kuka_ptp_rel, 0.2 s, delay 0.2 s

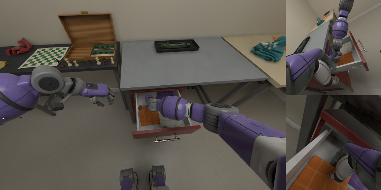R joints 72 23 -87 72 9 -49 81, 535 -77 594, 0 0 -100, 100 0 0, 21, tips 16 29 124, 21 64 125, 4 65 125, -12 64 122. L joints 82 66 -66 123 85 -54 -21, 415 149 862, 0 0 -100, -34 94 0, 21, tips 15 -29 124, 21 -65 125, 4 -64 125, -13 -65 122. Torso joints 391. Base. Head -5 55. Camera 171 -6 1260, 57 -5 -82, -9 -100 0

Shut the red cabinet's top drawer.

R: PTP_REL {A1 0.22, A2 0.73, A3 0.24, A4 1.80, A5 -0.01, A6 -1.10, A7 -0.08}
R: GRIP(19.7)
L: GRIP(21.0)
